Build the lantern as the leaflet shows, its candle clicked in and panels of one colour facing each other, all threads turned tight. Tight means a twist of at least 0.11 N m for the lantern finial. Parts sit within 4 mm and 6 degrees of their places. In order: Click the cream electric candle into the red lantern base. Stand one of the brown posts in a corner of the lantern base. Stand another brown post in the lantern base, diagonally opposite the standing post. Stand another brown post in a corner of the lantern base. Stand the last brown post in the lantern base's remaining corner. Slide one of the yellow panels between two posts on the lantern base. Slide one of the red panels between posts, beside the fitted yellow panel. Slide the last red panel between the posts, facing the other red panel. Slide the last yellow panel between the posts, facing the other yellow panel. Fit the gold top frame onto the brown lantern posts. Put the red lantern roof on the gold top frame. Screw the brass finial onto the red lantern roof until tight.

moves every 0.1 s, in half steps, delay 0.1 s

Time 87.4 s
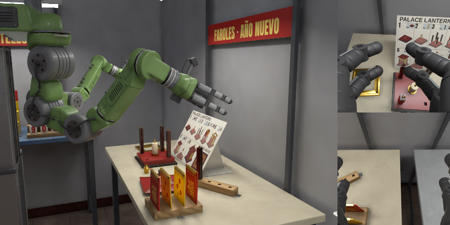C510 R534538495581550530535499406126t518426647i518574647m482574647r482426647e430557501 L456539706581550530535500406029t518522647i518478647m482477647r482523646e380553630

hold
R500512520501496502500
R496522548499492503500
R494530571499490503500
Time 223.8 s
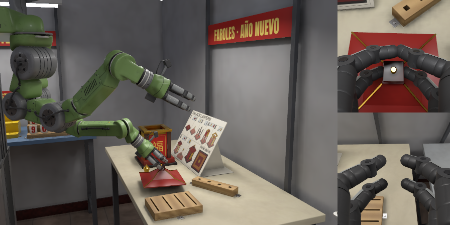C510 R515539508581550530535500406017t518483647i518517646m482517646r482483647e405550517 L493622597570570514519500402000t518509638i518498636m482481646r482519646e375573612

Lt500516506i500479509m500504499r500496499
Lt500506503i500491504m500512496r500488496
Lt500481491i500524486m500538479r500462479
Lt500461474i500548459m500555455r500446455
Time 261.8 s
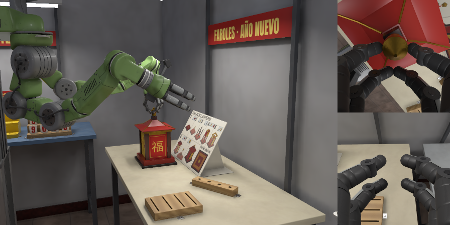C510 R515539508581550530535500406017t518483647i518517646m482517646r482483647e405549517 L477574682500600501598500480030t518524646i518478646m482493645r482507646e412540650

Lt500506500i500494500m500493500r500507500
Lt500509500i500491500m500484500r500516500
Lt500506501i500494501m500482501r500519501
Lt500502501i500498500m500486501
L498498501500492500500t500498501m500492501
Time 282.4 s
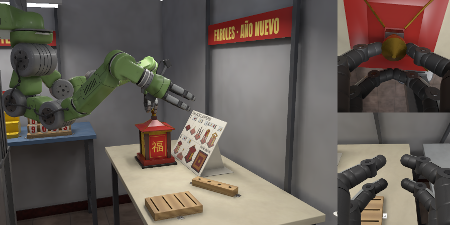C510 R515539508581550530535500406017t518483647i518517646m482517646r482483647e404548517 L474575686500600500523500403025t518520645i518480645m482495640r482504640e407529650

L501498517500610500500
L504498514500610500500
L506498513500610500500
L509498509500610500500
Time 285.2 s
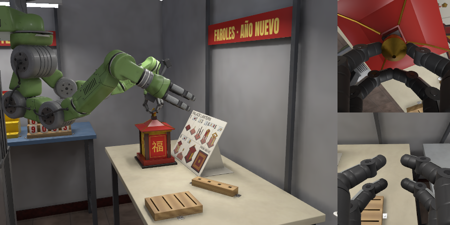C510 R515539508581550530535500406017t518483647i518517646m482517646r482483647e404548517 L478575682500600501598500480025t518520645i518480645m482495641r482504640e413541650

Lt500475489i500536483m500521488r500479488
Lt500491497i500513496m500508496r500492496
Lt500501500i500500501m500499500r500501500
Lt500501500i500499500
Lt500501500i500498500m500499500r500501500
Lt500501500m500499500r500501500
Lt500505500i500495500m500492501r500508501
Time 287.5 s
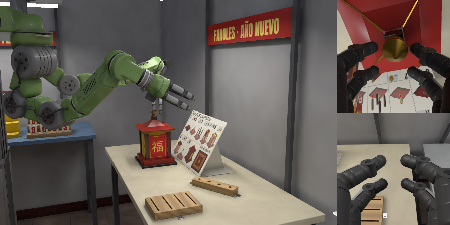C510 R515539508581550530535500406017t518483647i518517646m482517646r482483647e404548517 L483575687499600500485500599041t518529647i518472647m482472646r482528646e415527653

L489498514502398499500
L487498510500398500500e494490505
L485498509500398500500e494500505
L484498508500396500500e493506503
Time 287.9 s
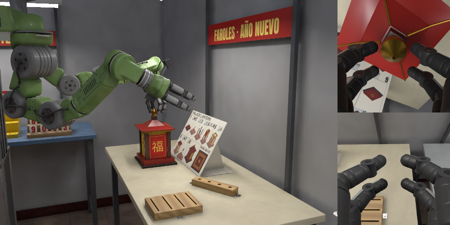C510 R515539508581550530535500406017t518483647i518517646m482517646r482483647e404548517 L481575690499600500421500561041t518529647i518472647m482472646r482528646e414523654

L482498504500396500500e491508504
L481500502499404498500t500497500i500504499m500502500r500498500e490512502
L487498500499440498500t500495500i500506499m500504500r500496500e494508501
L493498499500478500500t500495500
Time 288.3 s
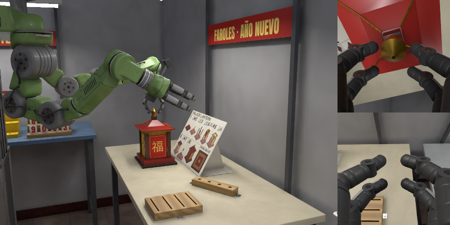C510 R515539508581550530535500406017t518483647i518517646m482517646r482483647e404548517 L478575691500600499400500495038t518527647i518473647m482472646r482527646e412525654

Lt500495500i500505500m500504500r500496500
Lt500495500i500499500m500504500r500496500
Lt500495500i500499500m500504500r500496500
Lt500501500m500504501r500496501
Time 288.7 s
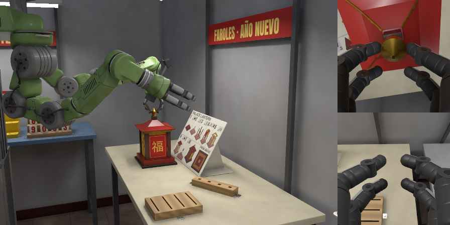C510 R515539508581550530535500406017t518483647i518517646m482517646r482483647e404548517 L478575691500600500400500491030t518522647i518476647m482477646r482522646e411525654

Lt500501500m500504501r500496501
Lm500504500r500496500
Lm500506500r500494500
Lm500506500r500494500
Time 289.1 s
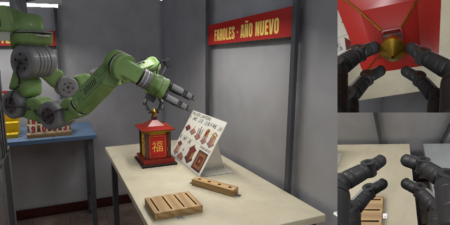C510 R515539508581550530535500406017t518483647i518517646m482517646r482483647e404548517 L478575691500600500400500491031t518522647i518475647m482482647r482518647e411525654

Lm500505500r500495500
Lm500506500r500494500
Lm500506500r500494500
Lm500506500r500494500
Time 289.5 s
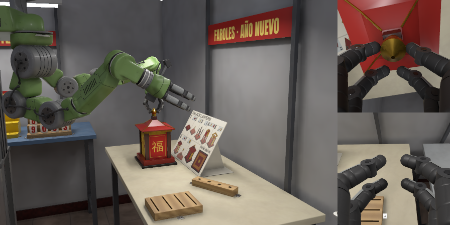C510 R515539508581550530535500406017t518483647i518517646m482517646r482483647e404548517 L478575691500600500400500491031t518522647i518475647m482488647r482511647e411525654

Lm500506500r500494500
Lt500494498i500508498m500508496r500492496
Lt500480493i500527490m500524486r500476486
Lt500469485i500541479m500537472r500462472
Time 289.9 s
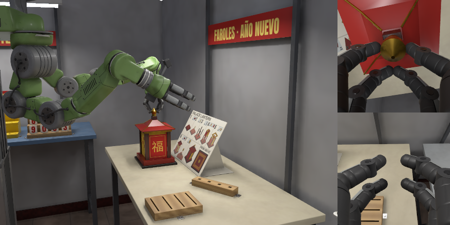C510 R515539508581550530535500406017t518483647i518517646m482517646r482483647e404548517 L478575691500600500400500491028t518521646i518477646m482494646r482506646e411525654

Lt500467482i500545474m500540468r500460467
L497498499500506500500m500540468r500460468
L504498498500542500500i500545474m500540469
L512498497500582500500
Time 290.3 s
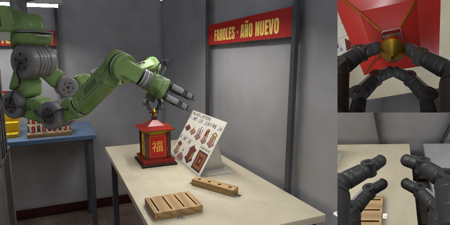C510 R515539508581550530535500406017t518483647i518517646m482517646r482483647e404548517 L478575691500600500400500496025t518518646i518478646m482495645r482504645e411525654

L514498496500602500500t500469483
L512498492500606500500
L510498489500606500500
L508498485500606500500
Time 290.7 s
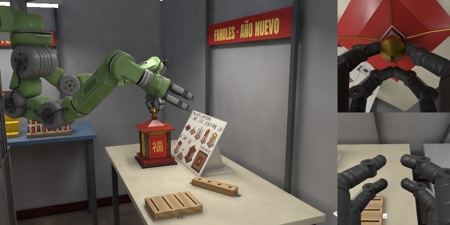C510 R515539508581550530535500406017t518483647i518517646m482517646r482483647e404548517 L481575690499600500424500564025t518518646i518478646m482495645r482504645e414527655

Re502498499 L506498484500606500500e511522495
L501498484500608500500
L499498483500606500500
L496498482500606500500
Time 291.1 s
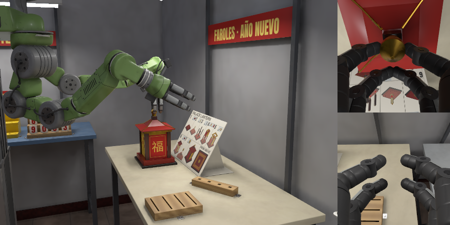C510 R515539508581550530535500406017t518483647i518517646m482517646r482483647e404548517 L483575687499600500492500600025t518518646i518478646m482495645r482504645e416531653

L492500482500606500500
Re502502499 L488500484500606500500e494512492
L487500486500606500500
L486500489500598500500
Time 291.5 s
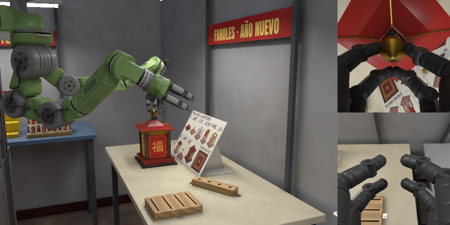C510 R515539508581550530534500406017t518483647i518517646m482517646r482483647e404548517 L482575684500600500564500577025t519518646i518478646m482495645r482504645e416535652

L488500492500562500500t499474487i500538480m500534476r500466476
L492500497500524500500t499475488i500537481m500533477r500467477
Lt499471486i500541478m500537473r500464473
Lt499469483i500545473m500540468r500460468
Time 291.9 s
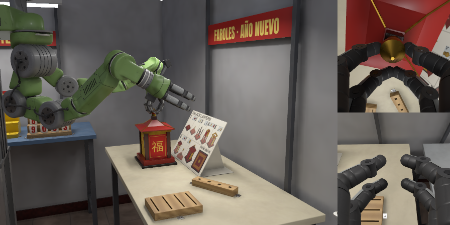C510 R515539508581550530535500406017t518483647i518517646m482517646r482483647e404548517 L481575683500600501588500548024t519519646i518478646m482495645r482504645e414537651

L496500497500502500500m500540469
L495498498500514500500
L494498496500526500500
Re502502499 L494500496500520500500e497496499
hold
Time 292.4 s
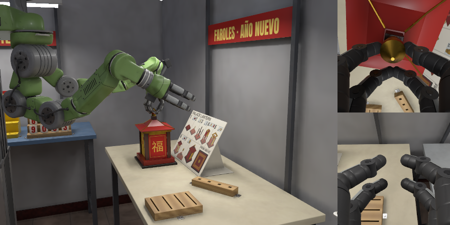C510 R515539508581550530535500406017t518483647i518517646m482517646r482483647e404548517 L480575683500600501592500540024t520518646i518478646m482495645r482504645e414537651

hold
hold
L496500495498516501500i501544474
L494500496498526501500
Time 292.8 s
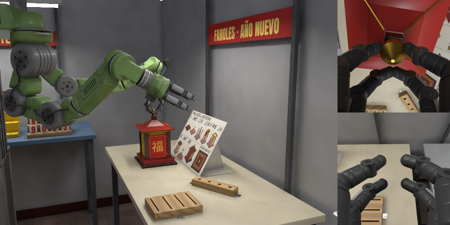C510 R515539508581550530534500406017t518483647i518517646m482517646r482483647e404549517 L480575683500600501593500537023t519518646i518479646m482495645r482504645e414537650

L494500496500520500500
hold
Lt499472485i501540475
Lt499476487i501535478
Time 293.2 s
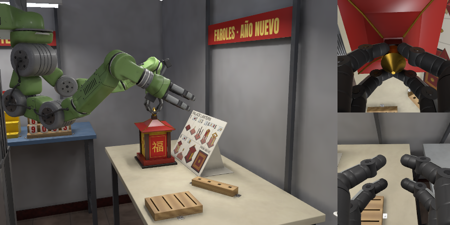C510 R515539509581550530535500406017t518483647i518517646m482517646r482483647e404549517 L479575683500600501597500525009t519512643i518487643m482495645r482504645e414537650

L497500495499504498500i501534478
L495500494499524498500i501535478
L491500495500542500500t499477487i501535478
L491500495500534500500i502535479
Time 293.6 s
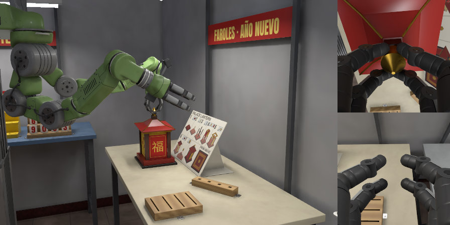C510 R515539509581550530535500406017t518483647i518517646m482517646r482483647e404549517 L479575683500600501598499517007t519510643i518487643m482496645r482505645e413538650

Lt498480488i502535478
Li502535478
Lt498481489i502535478r500458467
L496500495500504500500i502535478
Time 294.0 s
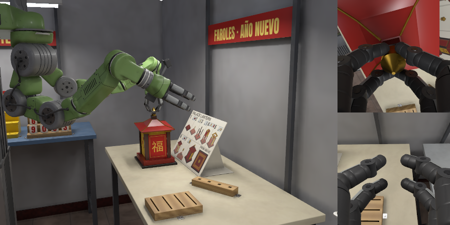C510 R515539508581550530535500406017t518483647i518517646m482517646r482483647e404549517 L479575683500600501600499503006t520508642i518487643m482497645r482506646e413539650

L495500494500516500500i502535478
L493500494500526500500t498479487
L493500494500520500500
Lt498479488i500536478m500539469r500456466
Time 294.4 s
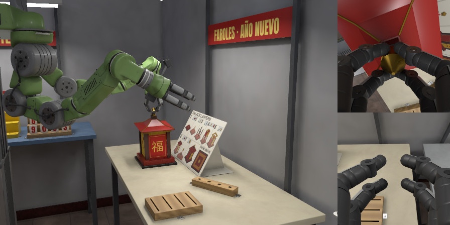C510 R515539509581550530535500406017t518483647i518517646m482517646r482483647e404549517 L478575683501600501600500492003t521506642i518487643m482498644r482506646e413539650

hold
hold
L494502496498514501500
L492502497500526500500
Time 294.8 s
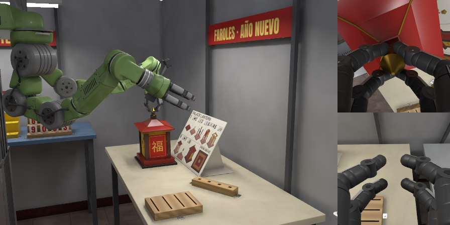C510 R515539508581550530535500406017t518483647i518517646m482517646r482483647e404549517 L478575682501600501599500490003t521506642i518487643m482498645r482507646e413539650

L492502497500520500500
Le499486498
Lr500453463
L496500495500502500500
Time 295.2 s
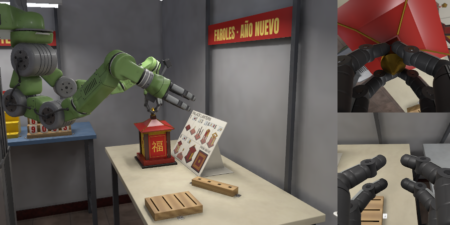C510 R515539509581550530535500406017t518483647i518517646m482517646r482483647e404549517 L478575683500600501598500479001t521504642i518487643m482500644r482508648e412539650

hold
Lt497482488i500535478m500536470r500454463
Lt498490494i500525487m500523483r500466477e502488499
Lt498508502i500503499m500495498r500495494
Lt498522504i500486503m500474502r500517498
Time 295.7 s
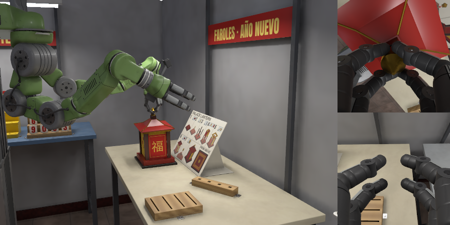C510 R515539508581550530535500406017t518483647i518517646m482517646r482483647e404549517 L477575683500600501598500478002t522505642i518487643m482501644r482509648e412539650

Lt498525504i500483503m500469503r500519499
Lt498523504i500482503m500466504
Lt498513502i500490502m500485502
Lt499501500i500498500m500497500
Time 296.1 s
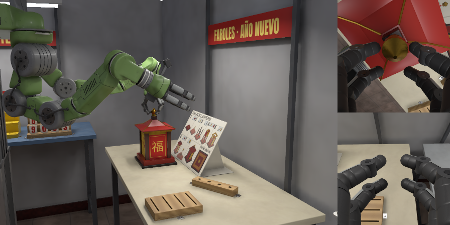C510 R515539508581550530534500406017t518483647i518517646m482517646r482483647e404549517 L477575682500600501598500478041t520529646i518472646m482474646r482525646e412539650

L498498501500494500500t499496500i500502500m500503500
L504498498500462500500
L507498497500426500500t500497500m500502500
L510498498500408500500i500501500
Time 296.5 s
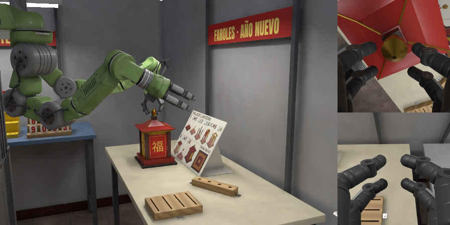C510 R515539508581550530535500406017t518483647i518517646m482517646r482483647e404549517 L478575682500600501599500489043t518530647i518470647m482470646r482528646e412538650

L509498500500406500500
L509496505500406500500
L510496507502406499500
L506498508502406499500
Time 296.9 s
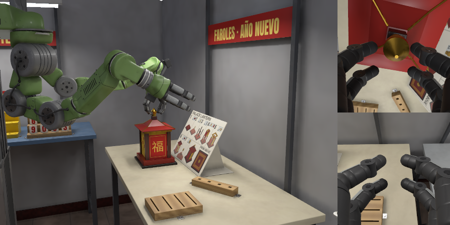C510 R515539508581550530535500406017t518483647i518517646m482517646r482483647e404549517 L481575682499600500584501555041t518529647i518471647m482471646r482528646e414533650

L503498507499412498500t500497500i500503500m500502500r500497500
Re502502499 L501498506499444498500t500495500i500505500m500504500r500495500e500474504
Lt500495500i500505500m500504500
Lt500500499i500505500m500504500r500495500
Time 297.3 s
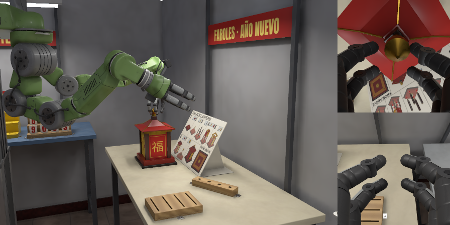C510 R515539508581550530535500406017t518483647i518517646m482517646r482483647e404549517 L482575684499600500539500592037t518526647i518473647m482473646r482526646e414528651

L496500497500500500500t500501500i500505500m500504500r500495500
Lt500501500i500505500m500504500r500495500
Li500505500m500504500r500495500
L496498500i500505500m500504500r500495500
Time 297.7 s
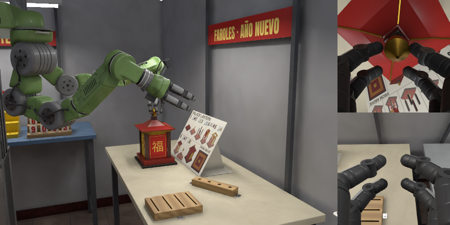C510 R515539508581550530535500406017t518483647i518517646m482517646r482483647e404549517 L482575684499600500538500592032t518527647i518479647m482478646r482520646e414527651

Li500505500m500504500r500495500
Li500500499m500504500r500495500
Li500500499m500504500r500495500
Lm500504500r500495500
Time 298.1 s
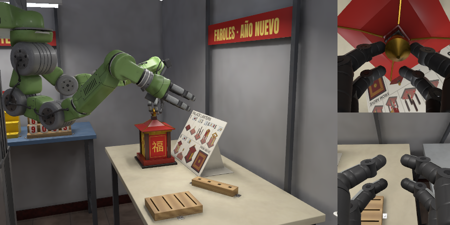C510 R515539508581550530535500406017t518483647i518517646m482517646r482483647e404549517 L482575684499600500538500592029t518527647i518482647m482482646r482515647e414527651

Lm500504500r500495500
Lm500504500r500495500
Lm500504500r500495500
Lm500504500r500495500
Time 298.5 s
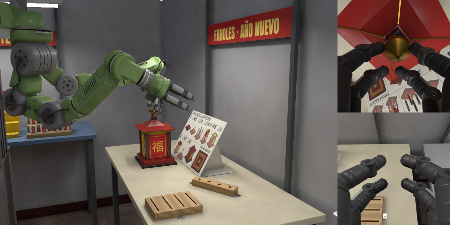C510 R515539508581550530535500406017t518483647i518517646m482517646r482483647e404549517 L482575684499600500538500592030t518527647i518481647m482487646r482509647e414527651

Lm500504500
Lm500504500
Lm500505500
Lm500505500
Lt500493498i500509497m500508496r500491496
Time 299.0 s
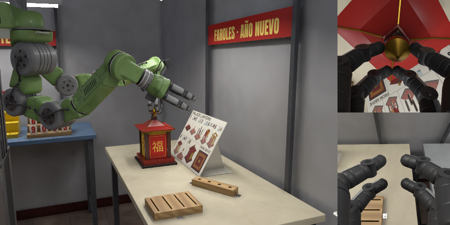C510 R515539508581550530535500406017t518483647i518517646m482517646r482483647e404549517 L482575684499600500538500592030t518527647i518481647m482492647r482506647e414527651

Lt500480493i500526488m500525485r500473484
Lt500469486i500540476m500537471r500460469
Lt500466484i500543472m500540468r500458465
L497498499500502500500t500467484i500543472
L496498497500514500500
L496498495500524500500
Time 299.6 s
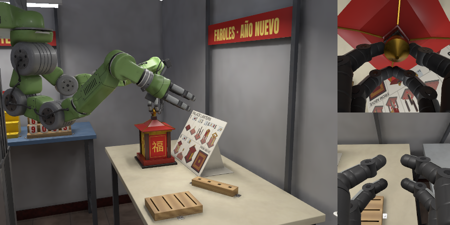C510 R515539508581550530535500406017t518483647i518517646m482517646r482483647e404549517 L482575684499600500539500592025t518524646i518483646m482494645r482503646e414527651

L496498495500518500500
hold
hold
hold
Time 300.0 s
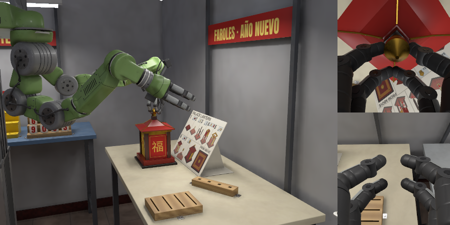C510 R515539508581550530535500406017t518483647i518517646m482517646r482483647e404549517 L482575683499600500549500587025t519524646i518483646m482494645r482503646e414528650

hold
L495498498
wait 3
L496498495500516500500
L495498494500526500500
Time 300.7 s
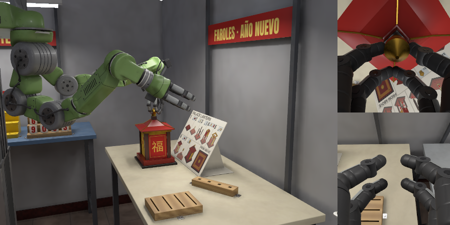C510 R515539508581550530535500406017t518483647i518517646m482517646r482483647e404549517 L482575683499600500549500587025t519524646i518483646m482494645r482503646e414528650

L496498495500520500500
hold
hold
Lt499475490i501534482m500532479r500466477
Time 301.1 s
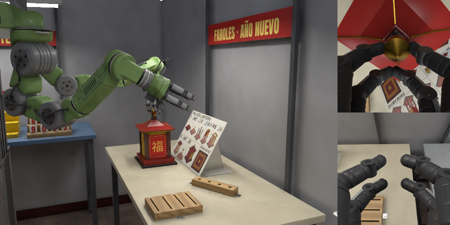C510 R515539508581550530535500406017t518483647i518517646m482517646r482483647e404549517 L482575683499600500558500581025t520524646i518483646m482494645r482504646e414529650

Lt499491498i500513496m500512495r500487494
Lt500501500i500500501m500499500r500501500
Lt500501500i500499500
Lt500501499i500498499m500499499r500501499
Lt500501499i500498499m500499499r500501499
Lt499505500i500494500m500494500r500506500
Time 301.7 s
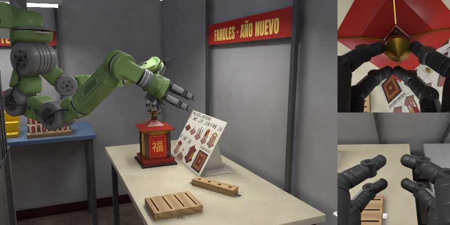C510 R515539508581550530535500406017t518483647i518517646m482517646r482483647e404549517 L482575683499600500559500581030t520527646i518481646m482492646r482506646e414529650

Lt499509500i500491500m500484500r500515500
Lt498510501i500492501m500482501r500520501
Lt499504501r500517501
L496498500t499499500m500492500r500511500
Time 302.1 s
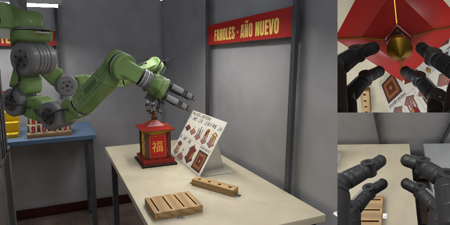C510 R515539508581550530535500406017t518483647i518517646m482517646r482483647e404549517 L482575683499600500559500580048t519537646i518473646m482477646r482521647e414529650

Lt500495500m500496500
Lt500495500
Lt500495500
Lt500496500
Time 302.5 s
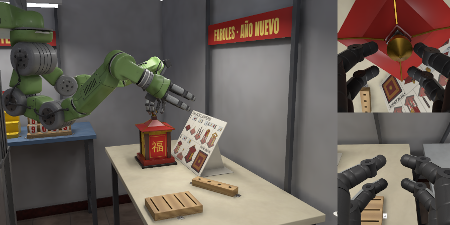C510 R515539508581550530535500406017t518483647i518517646m482517646r482483647e404549517 L482575683499600500559500580044t519532647i518472647m482472646r482528646e414529650

Re509510496 L497494499
L497478499
L497458499501500497500
L495438498503500492500t500498500
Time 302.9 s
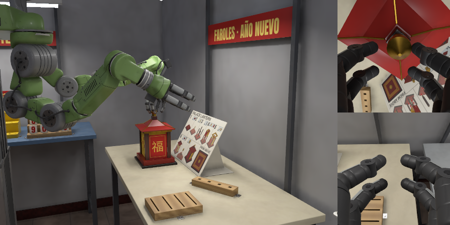C510 R515539508581550530534500406017t518483647i518517646m482517646r482483647e405550517 L482572683499600500559500580041t519529647i518472647m482472646r482529646e414528650

L487432495505500487500t500499500
L473430488509500481500
Re502502499 L456438481512500474500e438520471
L438458471513500472500
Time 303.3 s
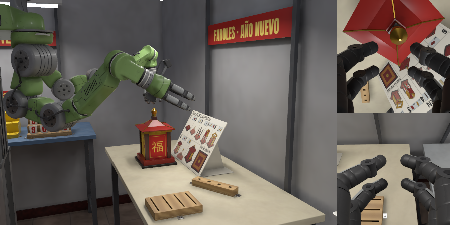C510 R515539508581550530535500406017t518483647i518517646m482517646r482483647e405550517 L479558681511599506559489580040t519528647i518472647m482472646r482529646e409526648

L428476468513500472500
L427488466512500474500
L429494467512500474500
Re502498499 L438498471510502480500e432564468
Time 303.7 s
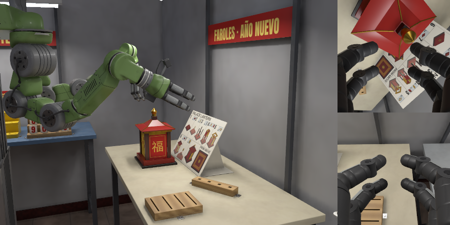C510 R514539508581550530535500406017t518483647i518517646m482517646r482483647e405550517 L465553675532593516554468578040t519528647i518472647m482472646r482529646e390538639

L450498477508500483500
L470500488505500491500
hold
hold
